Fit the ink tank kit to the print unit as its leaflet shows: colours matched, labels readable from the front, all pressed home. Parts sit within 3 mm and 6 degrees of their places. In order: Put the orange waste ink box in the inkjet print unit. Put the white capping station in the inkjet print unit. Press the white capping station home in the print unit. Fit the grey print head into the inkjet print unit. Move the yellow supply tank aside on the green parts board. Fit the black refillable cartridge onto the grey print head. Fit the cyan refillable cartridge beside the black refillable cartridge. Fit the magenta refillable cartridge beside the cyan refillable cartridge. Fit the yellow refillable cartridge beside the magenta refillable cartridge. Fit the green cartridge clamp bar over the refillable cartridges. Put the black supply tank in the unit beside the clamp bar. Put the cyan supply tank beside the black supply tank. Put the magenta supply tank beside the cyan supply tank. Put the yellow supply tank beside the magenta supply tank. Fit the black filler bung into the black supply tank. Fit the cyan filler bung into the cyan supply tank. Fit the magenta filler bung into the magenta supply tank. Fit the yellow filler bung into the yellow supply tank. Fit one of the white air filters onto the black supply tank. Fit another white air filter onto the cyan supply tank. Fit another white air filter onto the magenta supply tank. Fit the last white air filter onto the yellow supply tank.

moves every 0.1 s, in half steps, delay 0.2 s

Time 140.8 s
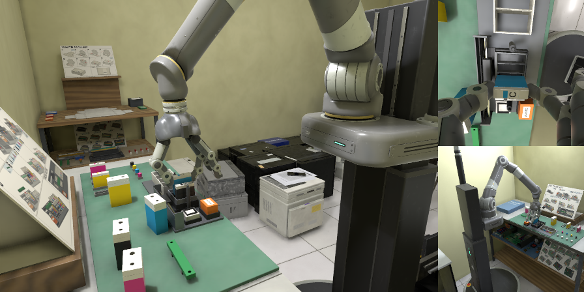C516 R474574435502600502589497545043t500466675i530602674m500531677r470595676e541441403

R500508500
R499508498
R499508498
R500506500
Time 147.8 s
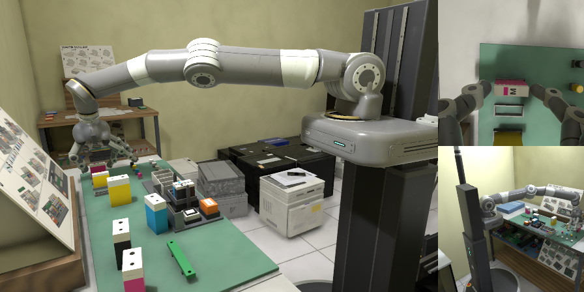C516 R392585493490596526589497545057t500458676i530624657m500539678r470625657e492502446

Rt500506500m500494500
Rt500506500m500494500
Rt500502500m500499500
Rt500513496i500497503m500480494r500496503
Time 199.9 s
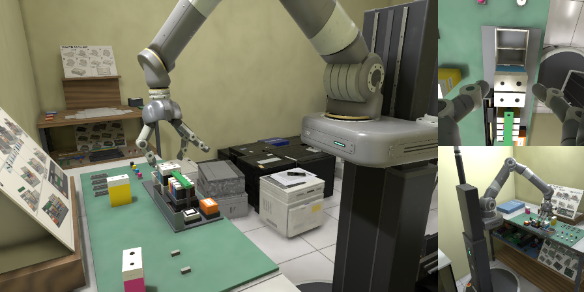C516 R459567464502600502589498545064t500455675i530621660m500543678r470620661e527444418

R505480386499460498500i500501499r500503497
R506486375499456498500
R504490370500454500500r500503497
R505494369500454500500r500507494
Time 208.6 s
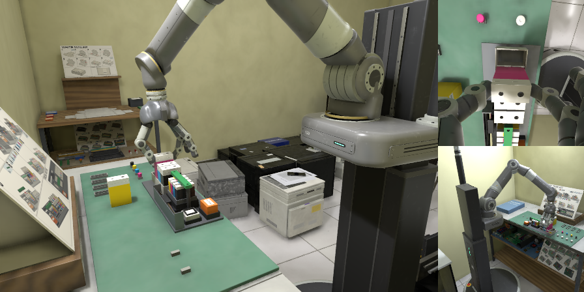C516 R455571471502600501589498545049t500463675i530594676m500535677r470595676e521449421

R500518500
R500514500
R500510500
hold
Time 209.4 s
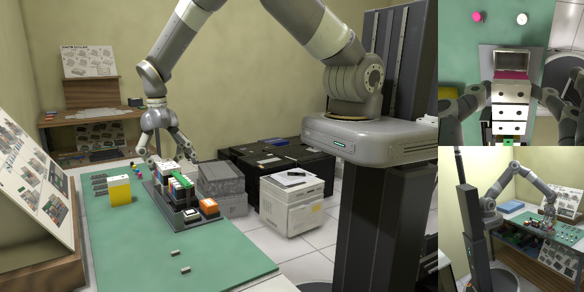C516 R455576472502600501589498545049t500463675i530594676m500535677r470595676e519451421

Rt500509498m500485497
Rt500499500m500501500
Rt500498500m500502500
Rt500497500m500502500
Rt500496500m500503500
Rt500494500i500514493m500506500r500514493
Ri500517491m500505500r500520489
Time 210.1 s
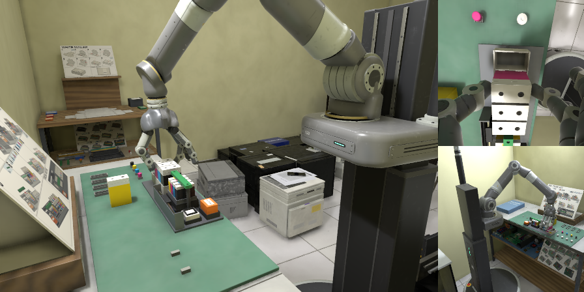C516 R455577472502600501589498545055t500459675i530594676m500538678r470595676e518451421

Rt500497500i500520488r500522486
Ri500514490r500516489
R500496500i500511492r500511492
R500480500i500508494r500506495
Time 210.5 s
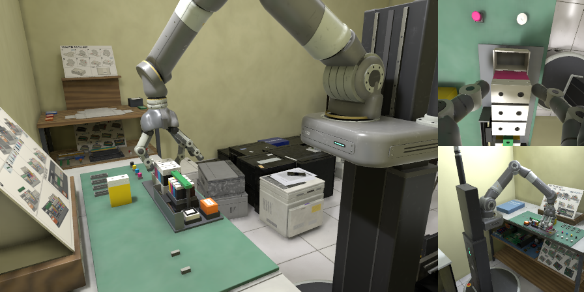C516 R455577472502600501589498545065t500455675i530615664m500543678r470618662e518451421

R500462500
R500440500i500504497r500502498
R497428499500494500500r500504497
R489444487499462498500
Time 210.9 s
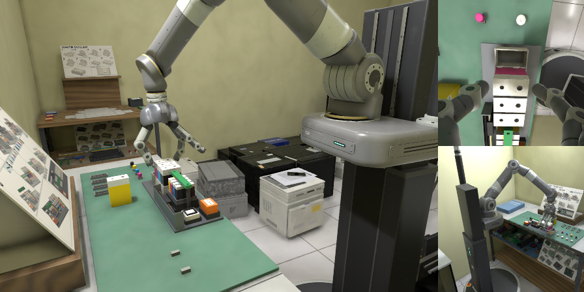C516 R455571471502600501589498545065t500455675i530623658m500543678r470622660e520449421

R477470476499426498500r500502498
R471488470500410500500
R472494467500406500500
R472496467500404500500
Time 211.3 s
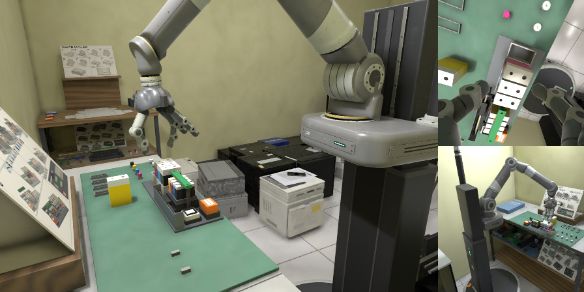C516 R451560467502600502558498581065t500455675i530625657m500543678r470625657e526442425

R471500470500404500500
R472502469500406500500
R472500467498406501500
R472502467498404501500
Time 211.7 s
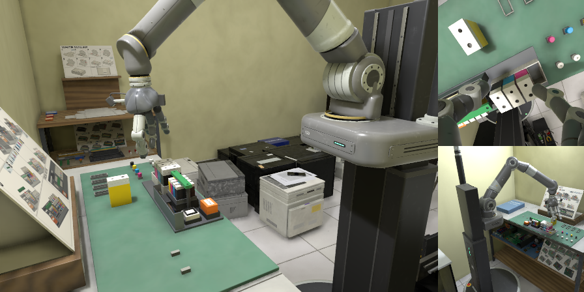C516 R445560461501600503497497600065t500455675i530625657m500543678r470625657e526442429

R471504470500406500500
R472506469500406500500
R472506467498404501500
R472508469498406501500
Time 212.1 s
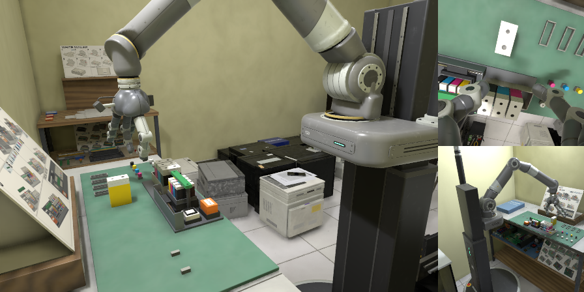C516 R439561454499600502430498571065t500455675i530625657m500543678r470625657e524442434

R472512469498406501500
R472516467500404500500
R471518470501408502500
R477526476498426501500
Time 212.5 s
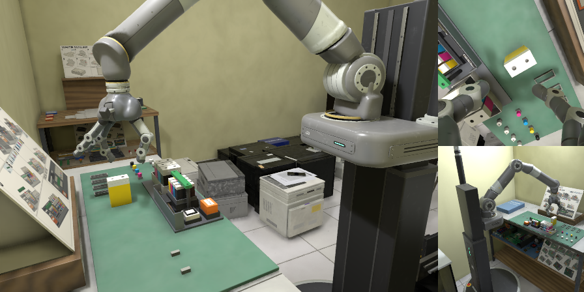C516 R432563446498600500400498495065t500455675i530625657m500543678r470625657e519446440

R486528484498450501500
R493518492500474500500
hold
R500500500
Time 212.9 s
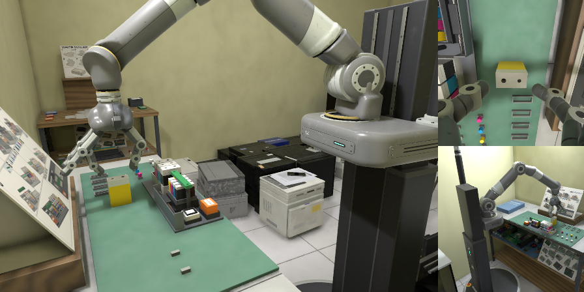C516 R428568442499600499411498455065t500455675i530625657m500543678r470625657e515450442

hold
hold
hold
R502512499
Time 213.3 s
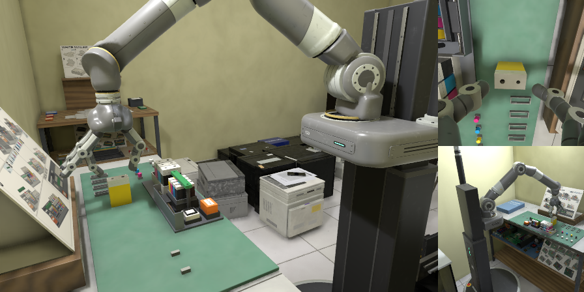C516 R428569442498600499411498455065t500455675i530625657m500543678r470625657e515450442

R501528497
R499534498
R500530500
R500520500
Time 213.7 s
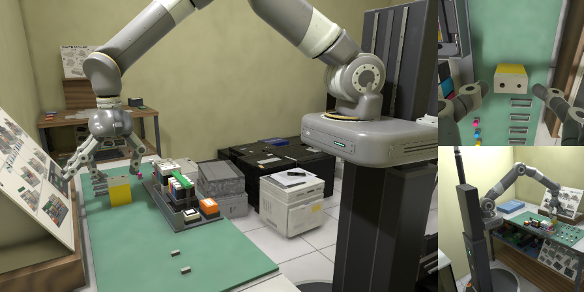C516 R428573442499600499411498455065t500455675i530625657m500543678r470625657e514451442

R500510500
R500504500
hold
hold
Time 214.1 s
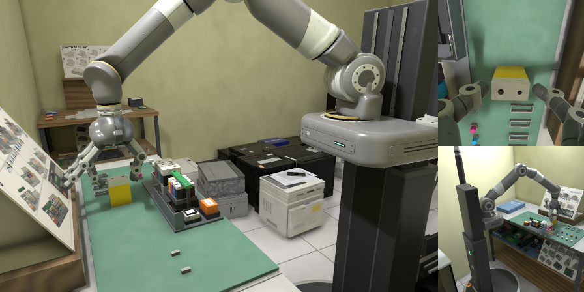C516 R428576442498600499411498455065t500455675i530625657m500543678r470625657e512453442

hold
Rt500505500m500495500
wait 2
Rt500504500m500495500
Rt500504500m500495500
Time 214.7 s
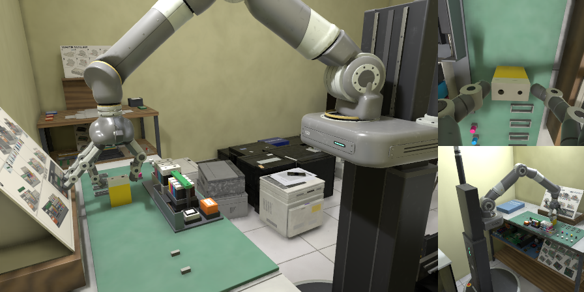C516 R428576442498600499411498455058t500458675i530625657m500539678r470625657e512453442

Rt500500501
Rt500505499i500499501m500491498r500499501
Rt500519495i500496503m500471491r500494505
Rt500532490i500493506m500455481r500493506
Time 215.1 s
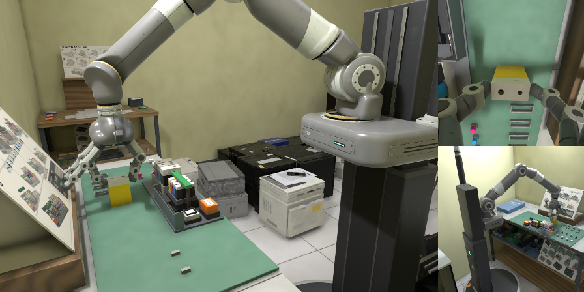C516 R428576442498600499411498455053t500460676i530625657m500536678r470625657e512453442

Rt500535487i500493506m500451477r500492506
R501488502t500536487i500492506m500450476r500492506
R501470502i500492506r500492506
R508446512i500492506m500449476r500492505
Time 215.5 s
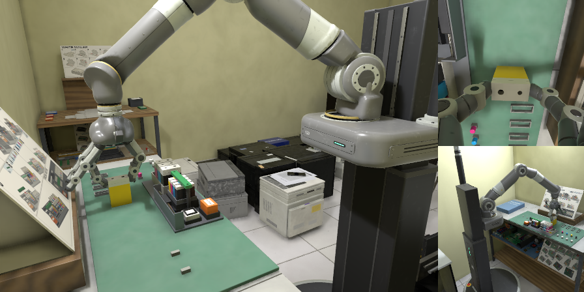C516 R428576442498600499411498455049t500462675i530618663m500534677r470617663e512453442

R518422528i500492505r500492505
R530414551i500492505r500492505
R544420572i500495503r500492505
R553436585i500494503r500492505
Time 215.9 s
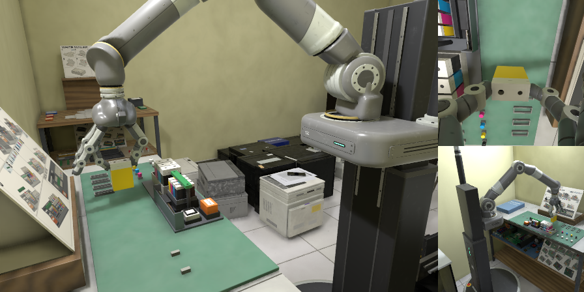C516 R431563446498600499411498455049t500462675i530607670m500534677r470607670e517447444

R560450594
R561464595
R557478590i500496502r500499500
R544500572
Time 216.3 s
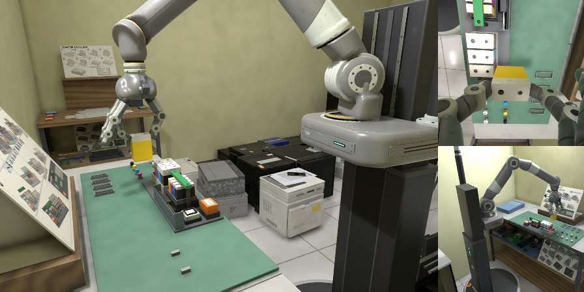C516 R443550465497600499411497455049t500462675i530601674m500534677r470599675e530436451

R528526543i500496502
R514550521r500498501
R505568507
R501566502
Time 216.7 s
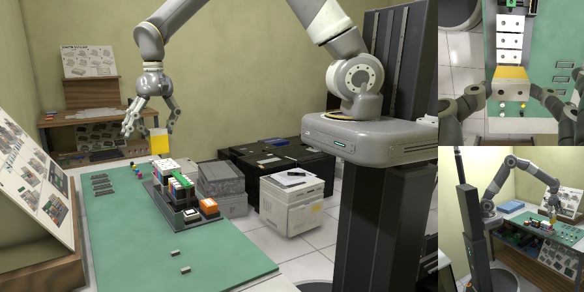C516 R451552478498600499411498455049t500462675i530597676m500534677r470598675e535432456

R500548500
R500524500
R500508500
hold
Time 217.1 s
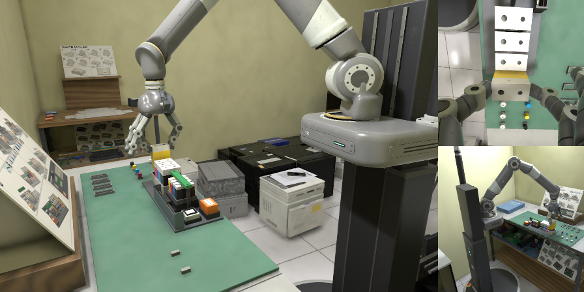C516 R451565479499600499411498455049t500462675i530596676m500534677r470596676e530437458

hold
hold
R500504500501500502500
R500510500503498503500
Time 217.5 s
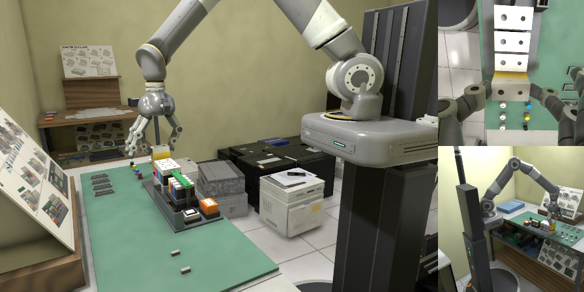C516 R451565479498600499411498455049t500462675i530596676m500534677r470596676e529437458

R500510500
R500506500
R500506500
R502506499
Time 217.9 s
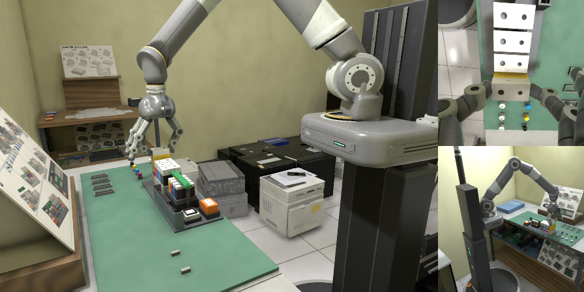C516 R451567479497600500411498454049t500462675i530596676m500534677r470596676e529437458

R502508499
R500508500
hold
hold
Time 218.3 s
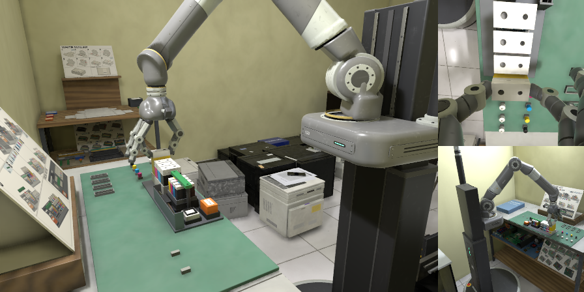C516 R452569479497600500411498454049t500462675i530596676m500534677r470596676e528438458

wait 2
R500508500
R500518500
R500522500
R500518500
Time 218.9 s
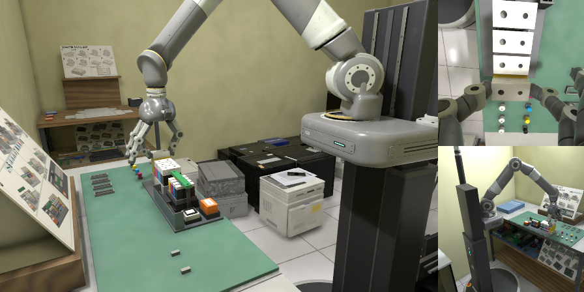C516 R451571479497600500411498454049t500462675i530596676m500534677r470596676e527439458

R502514499
R500510500
R500506500
hold
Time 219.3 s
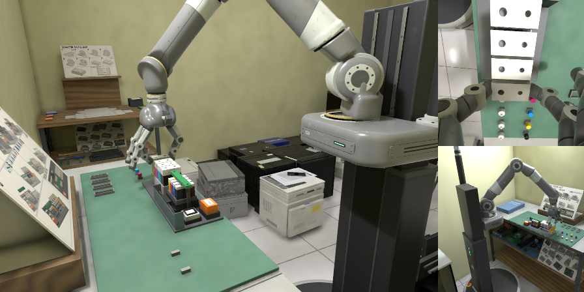C516 R451575479497600500411498454049t500462675i530596676m500534677r470596676e525441459

hold
R500502500t500527492i500499500m500460485
Rt500509498m500485497
Rt500499500i500501500m500501500
Rt500498500i500501500m500502500
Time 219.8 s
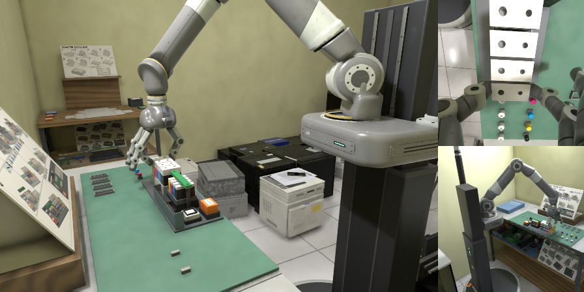C516 R451575479497600500411498454052t500461675i530596676m500536678r470596676e525441459

Rt500497500m500502500
Rt500496500m500503500
R500500500
Rt500498500i500502499m500503500r500502499
R500498500i500515492r500515492
R500490500i500521487m500502500r500520488
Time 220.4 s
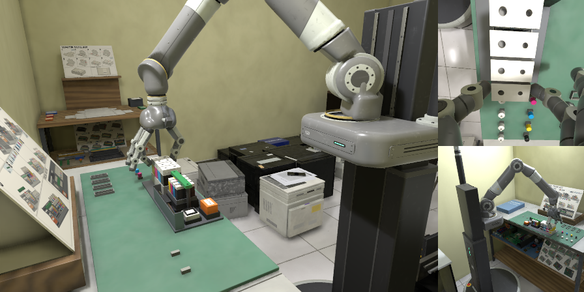C516 R451575479497600500411498454059t500457675i530596676m500539678r470596676e525441459

R500482500t500499501i500518487r500520487
R502472499i500510492r500512491
R500466500r500509492
R500466500
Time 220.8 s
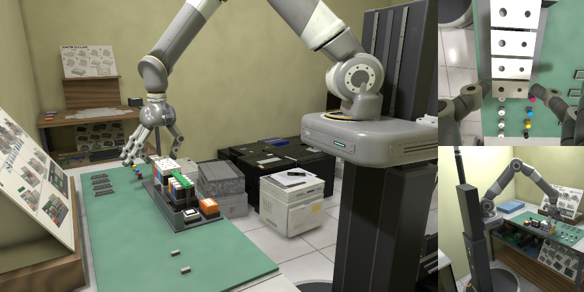C516 R451573479497600500411497454061t500456675i530613666m500541678r470617664e526440458

R500468500i500506495r500505496
R500482500r500508493
R500494500r500505496
Ri500505496r500504497
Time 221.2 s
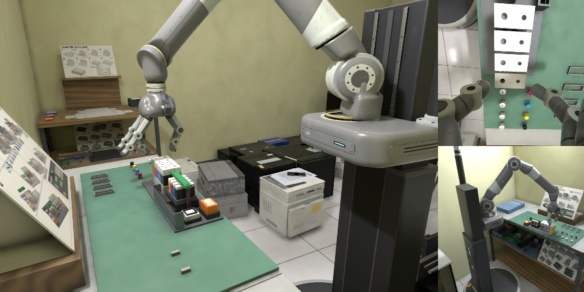C516 R451565479497600500411497454062t500456676i530617664m500541678r470620662e529437458

Ri500505496
hold
Rt500493502m500508502
Rt500477505i500502498m500523504
